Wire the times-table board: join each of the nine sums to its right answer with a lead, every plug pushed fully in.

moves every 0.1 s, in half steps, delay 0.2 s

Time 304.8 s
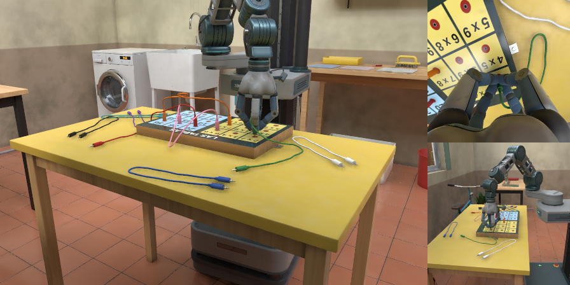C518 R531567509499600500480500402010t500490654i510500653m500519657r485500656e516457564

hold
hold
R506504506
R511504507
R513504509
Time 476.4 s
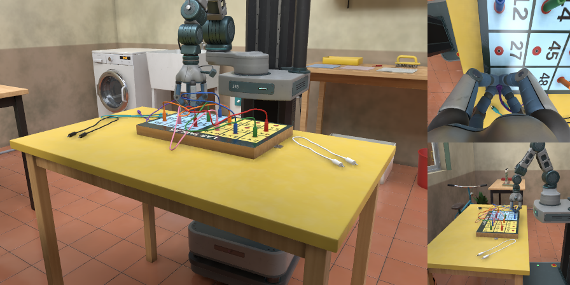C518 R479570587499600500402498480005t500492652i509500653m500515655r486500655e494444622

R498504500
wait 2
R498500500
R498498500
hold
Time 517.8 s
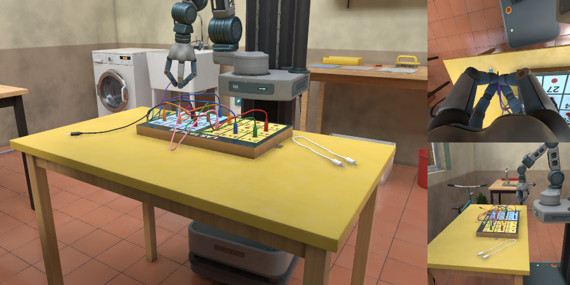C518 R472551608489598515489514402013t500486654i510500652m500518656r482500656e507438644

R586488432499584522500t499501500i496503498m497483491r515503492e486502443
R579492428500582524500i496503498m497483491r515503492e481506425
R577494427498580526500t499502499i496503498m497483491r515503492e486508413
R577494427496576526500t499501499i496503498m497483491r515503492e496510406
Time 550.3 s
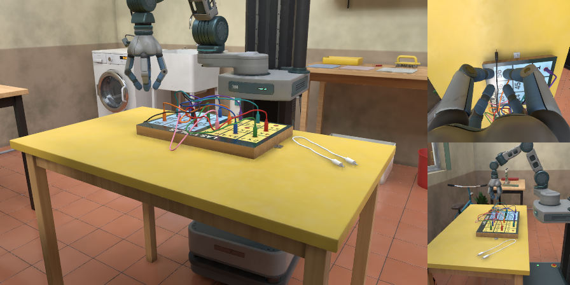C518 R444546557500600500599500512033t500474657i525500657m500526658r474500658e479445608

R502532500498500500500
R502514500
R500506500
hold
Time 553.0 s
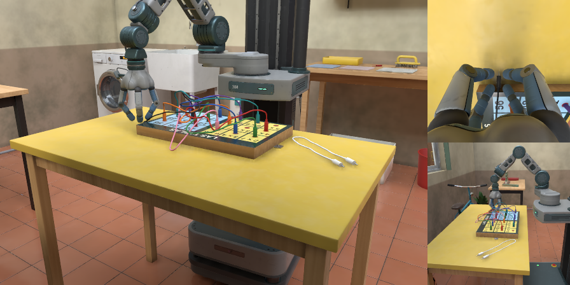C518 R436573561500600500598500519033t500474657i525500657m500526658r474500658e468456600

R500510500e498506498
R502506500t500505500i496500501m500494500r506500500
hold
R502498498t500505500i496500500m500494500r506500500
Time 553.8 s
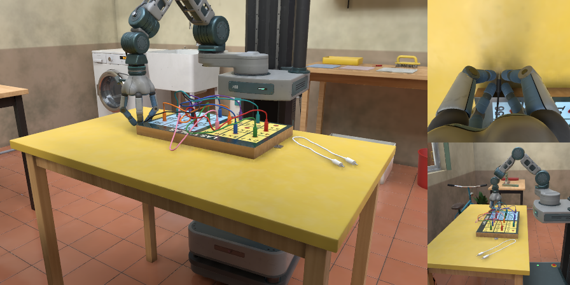C518 R436576561500600500598500519021t500480658i520500658m500520658r480500658e467458599

R500492500t500510494i484500491m500482490r518500490
R498486502t500508496i487500493
R498484502t500504498i493500496
R496482502t500498501i503500501m500492496r508500496
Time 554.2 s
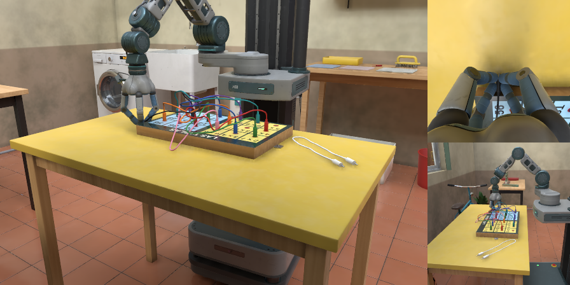C518 R437575561500600500598500519011t500488653i509500652m500517656r482500656e468457599

R498480502t500494503i508500504m500498499r502500499
R500480500
R500488500t500498501i503500502m500495498r506500498
Rt500505498i493500497m500487494r513500494
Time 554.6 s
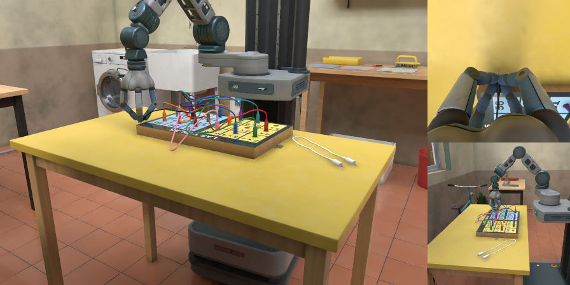C518 R436572561500600500598500519014t500486654i511500653m500518656r481500657e469455601

R500500500t500508496i488500493m500483491r518500491
Ri489500494
Ri493500496m500484492
Rt500497502i503500502m500493497r507500497
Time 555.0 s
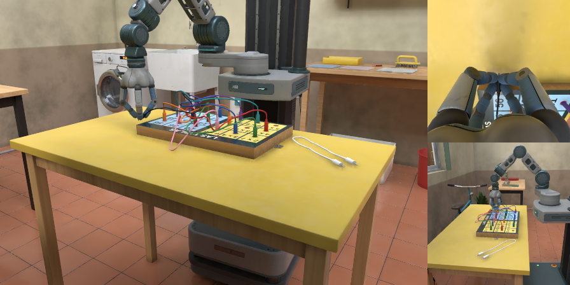C518 R436570561500600500598500519011t500488654i509500652m500517656r482500657e469455601

Rt500494503i508500504m500498499r502500499
Rm500498499
Rt500499500i503500501m500495497r506500497
Rt500505497i493500496m500487494r513500493
Rt500508496i488500493m500483491r518500491
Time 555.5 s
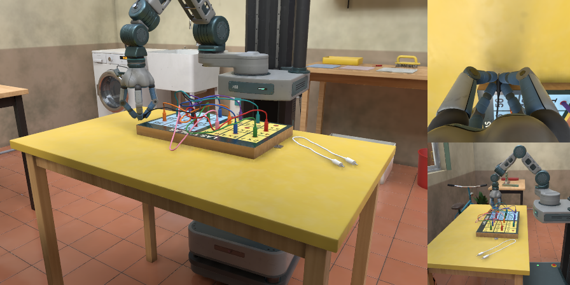C518 R436570561500600500598500519017t500483656i515500655m500519657r481500657e469455601

Ri489500494r517500491
Ri493500497
Rt500498502i502500502m500493497r508500497
Rt500494503i508500504m500498499r502500499
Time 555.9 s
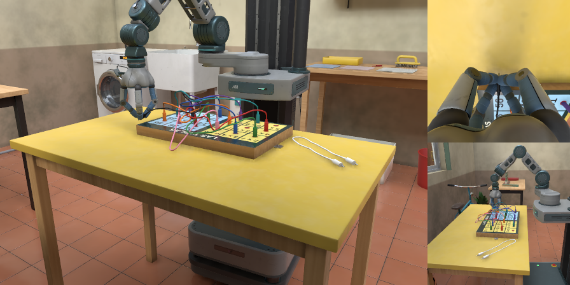C518 R436570561500600500598500519010t500488653i508500652m500517656r483500656e469455601

hold
Rt500498500i503500501m500495498r506500497
Rt500505497i493500496m500487494r513500494
Rt500509495i488500493m500483491r517500491
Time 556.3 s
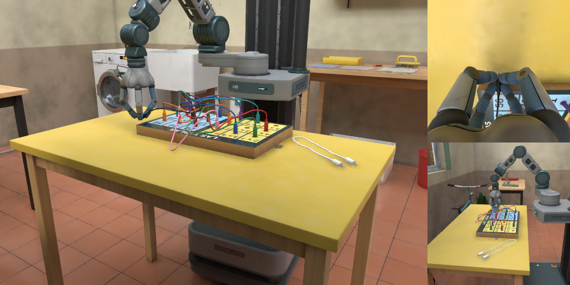C518 R436570561500600500598500519017t500483656i515500655m500519657r481500657e469455601

hold
Rt500504499i494500497
Rt500498502i503500502m500493497r508500497
Rt500493503i508500504m500498499r502500499
hold
Rt500498500i503500501m500495497r505500497
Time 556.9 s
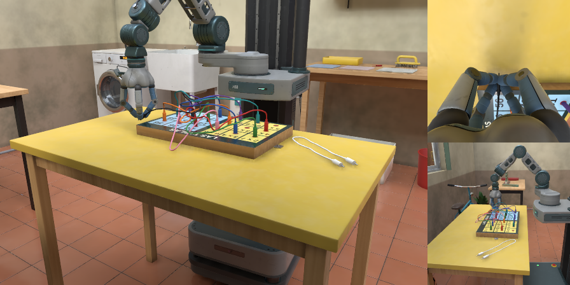C518 R436570561500600500598500519011t500487654i509500652m500517656r483500656e469455601

Rt500506498i493500497m500488494r513500494
Rt500509496i488500493m500483491r517500491
Ri489500494m500484492
Ri493500496
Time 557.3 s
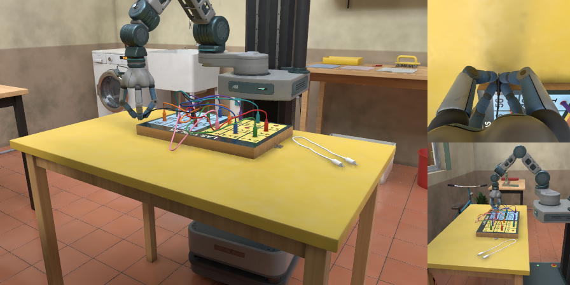C518 R436570561500600500598500519015t500484655i514500654m500518656r482500656e469455601

Rt500498502i502500502m500493497r507500497
Rt500493503i508500504m500498499r502500499
hold
R498500500t500498500i502500500m500494497r506500497
R494502504t500506497i493500496m500487494r513500494
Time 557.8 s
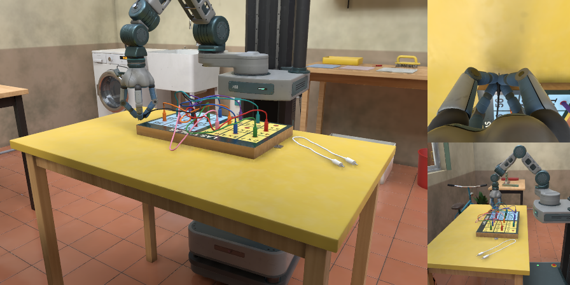C518 R436570561500600500598500519013t500485655i511500653m500518656r482500656e469455601

R489506509t500509495i488500493m500483491r517500491
R481512513t500507497i490500495m500484492
R479516513
R481520513t500497502i504500502m500494497r506500497
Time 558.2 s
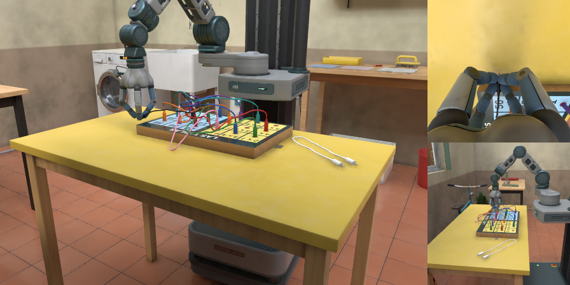C518 R434571562500600500598500519010t500488653i508500651m500517656r483500656e468456601

R487522511t500494503i509500504m500499499r501500499
R490516507i508500504
R494510502m500498499r502500499
R498504500t500497501i504500502m500499500r500500499
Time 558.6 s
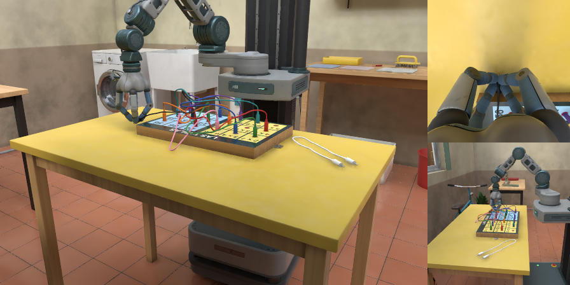C518 R431575565500600500598500519014t500485655i511500653m500518656r482500656e465458601

Rt500494501i507500502m500504501r496500501
Rt500493501i509500502m500506501r493500501
Rm500507501
Rm500504500
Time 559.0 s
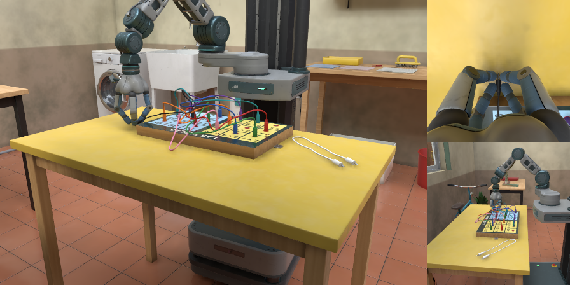C518 R430576565500600500598500519020t500480657i518500656m500519657r480500656e464458601

hold
hold
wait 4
R504504498500502500500
R508508495502504500500
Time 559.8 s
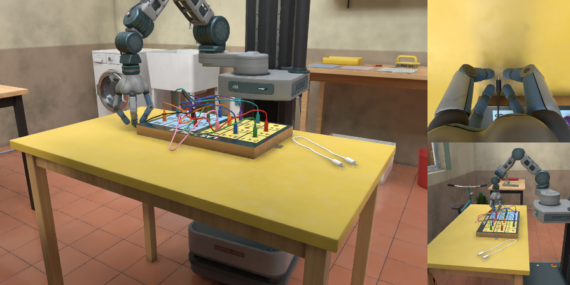C518 R430576565500600500598500519031t500475657i525500658m500525657r474500657e465458601

R510508495502504500500
R508508495500504500500
R506506498
R504504498t500505500i494500500m500496500r505500500
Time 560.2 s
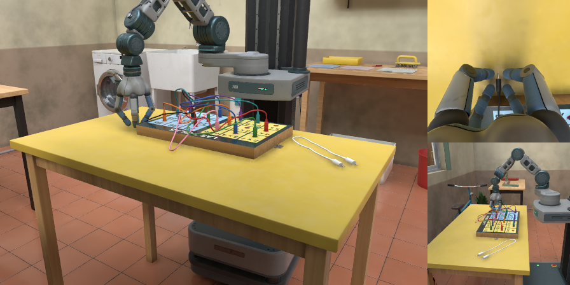C518 R432578564500600501599500516031t500475657i525500658m500525657r474500657e465459600

hold
Rm500496500r505500500
Rt500505500i495500500m500495500r505500500
Rt500505500i496500500r505500500
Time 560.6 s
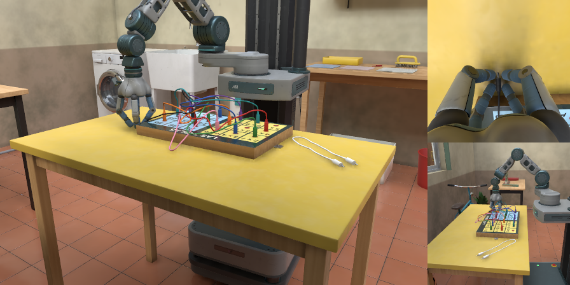C518 R432578564500600500599500516024t500479657i521500658m500522657r478500658e465459599

Rt500500499i499500500m500499500r501500500
R500498500t500501498i495500497m500495497r506500497
Rt500505497i489500494m500489494r512500494
R500496500t500510495i483500490m500482490r518500490
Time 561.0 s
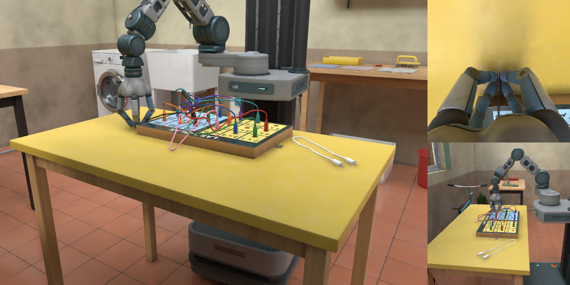C518 R432578564500600500599500516019t500482656i517500657m500520658r480500658e465459599

R500492500
R500488500i491500495m500484492
R500484500
R500482500
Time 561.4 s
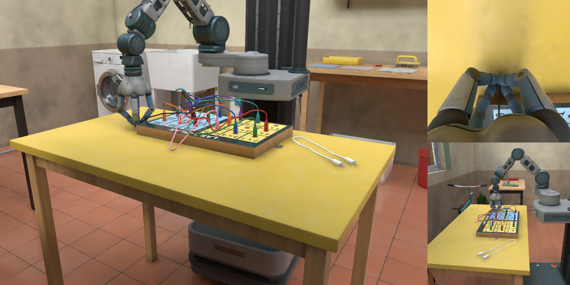C518 R432577564500600500599500516010t500488653i508500653m500518656r482500657e465459600

R500480500m500485492
R500480500
R500486500
hold
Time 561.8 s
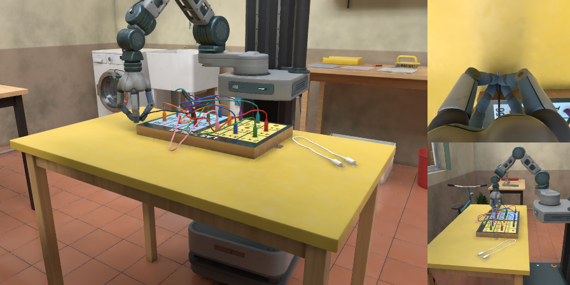C518 R432573564500600500599500516010t500488653i509500653m500518656r482500657e467456601

hold
hold
R502506498
R502514498
R504518496
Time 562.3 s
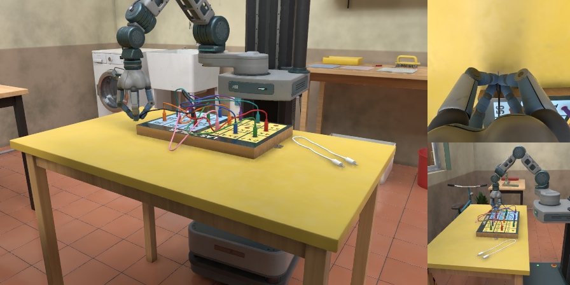C518 R432572564500600500599500515010t500488653i509500653m500518656r482500657e467456601

R504518496500502500500
R504516496
R502510498t500503499i493500496
Rt500499500i498500498m500490495r511500494
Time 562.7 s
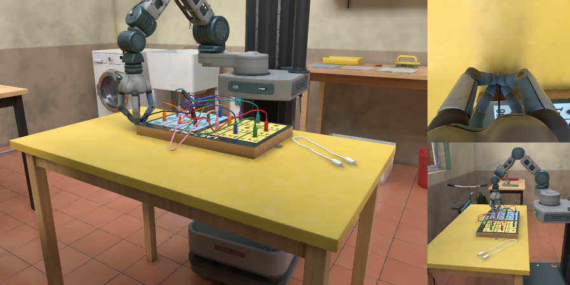C518 R433576563500600500599500515010t500488653i509500653m500518656r482500657e466458599

R500500500t500492502i509500502m500500499r501500498
Rt500487503i516500504m500507501r494500500
Ri516500505m500507502r493500501
Rt500493502m500507501r493500501
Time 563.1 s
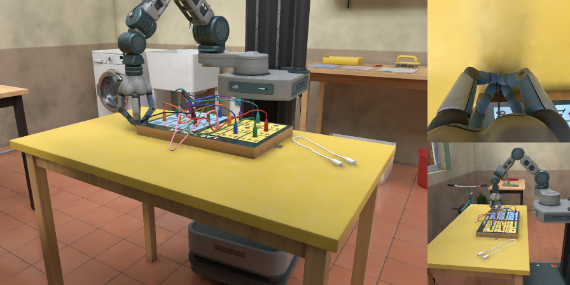C518 R433577563500600500599500515020t500481655i515500654m500520656r480500657e466458599

Rm500503501r496500501
Rm500501500r499500500
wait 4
R502504498
R506506498498500500500
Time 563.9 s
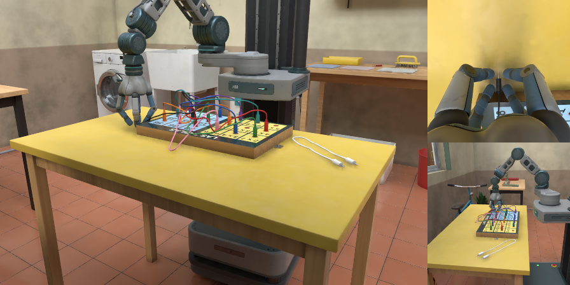C518 R433577563500600500599500515032t500475657i526500658m500526658r474500657e466458599

R506508496
R506508498
R504506498
Rt500504500i495500500m500495500r505500500
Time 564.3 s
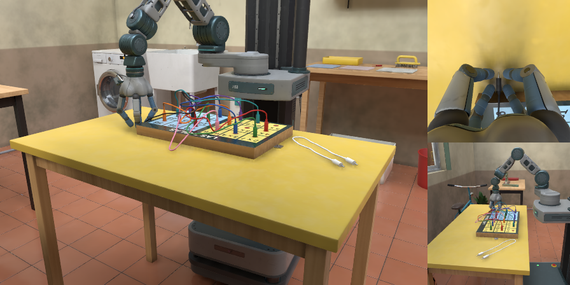C518 R434578562500600499599500515032t500475657i526500658m500526658r474500657e466458599

R502502500
Rt500504500i494500500m500495500r505500500
R500500500t500504500i494500500m500495500r505500500
R500498500t500504500i495500500m500495500r505500500
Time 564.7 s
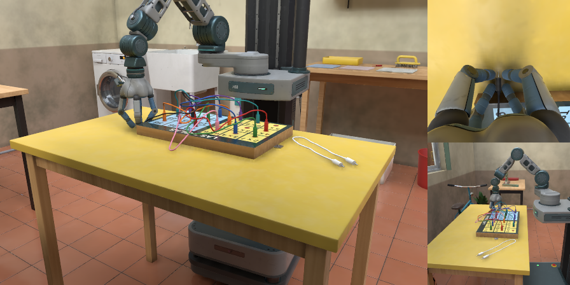C518 R435579562500600500599500515025t500478657i522500658m500522658r478500658e466459598

R500496500t500504500
R500496500t500501499i497500498m500496498r503500498
R500492500t500504497i491500495m500491495r509500495
R500486500t500508495i485500491m500484491r516500491
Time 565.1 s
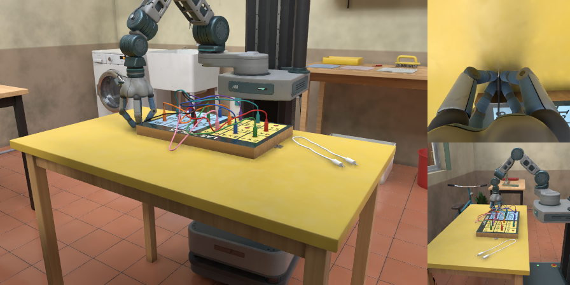C518 R435578562500600499599500515018t500482657i517500658m500519658r481500658e466459598

R500482500t500509495i485500491m500483490r517500490
R500480500i489500494r517500491
R500482500t500504498
R500482500
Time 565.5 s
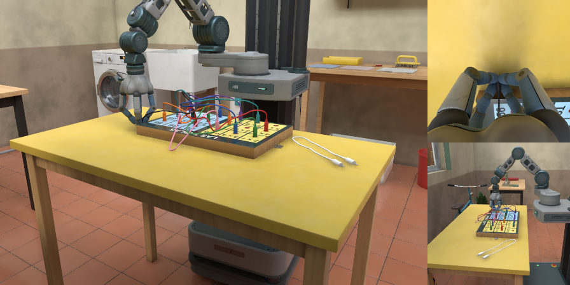C518 R435575562500600499599500515011t500486654i512500654m500516656r483500656e467457599

hold
R500496500m499485492
Rm499485492
Rm499485492
